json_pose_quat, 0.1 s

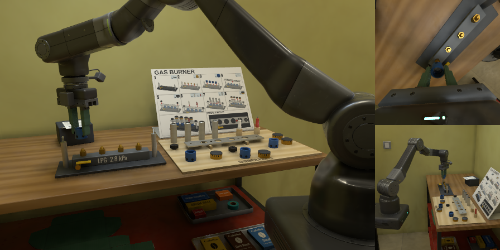R 397 597 118, 0 0 -100, -51 -86 0, 32. Base. Camera -409 337 325, 97 -6 -24, -6 -100 -1
{"arm": {"position": [0.397, 0.597, 0.118], "rotation": [0.001, 0.964, -0.266, 0.001], "gripper": 0.032}, "base": [0.000, 0.000, 0.000]}

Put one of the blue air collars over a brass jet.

{"arm": {"position": [0.397, 0.597, 0.095], "gripper": 0.000}}
